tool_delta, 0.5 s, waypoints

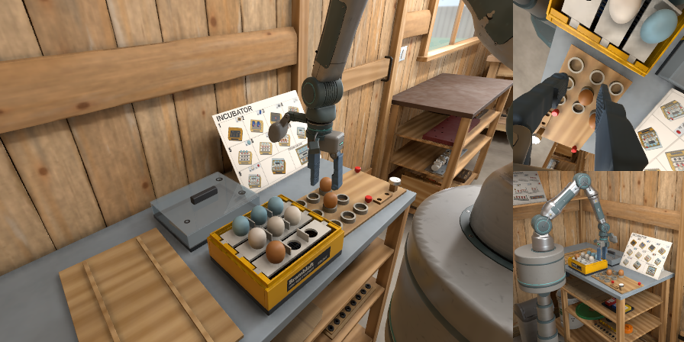R 149 437 716, 0 100 -1, -80 1 60, 49. Base. Camera 1420, -2 49 87, 100 5 0

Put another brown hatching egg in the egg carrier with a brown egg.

R430505549500499501500 B500501500
